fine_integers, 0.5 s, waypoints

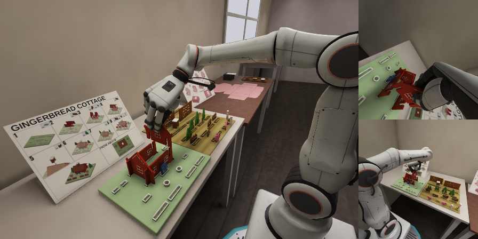R 565 69 176, 40 8 -91, -4 100 7, 1, tips 21 55 176, 33 78 178, 9 77 178, -14 61 79, -31 60 72. Base. Camera 177 470 482, 51 -73 -46, -83 -56 -5
56533,6897,17624,-287,27237,1105,112,2133,5516,17645,3337,7772,17805,923,7744,17784,-1424,6127,7940,-3113,5994,7212,0,0,0

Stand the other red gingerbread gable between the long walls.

56455,6676,14613,-527,27243,1147,0,2232,6860,17174,3269,7183,17538,796,7106,17502,-1446,6169,7909,-3035,5930,7284,2,-3,1
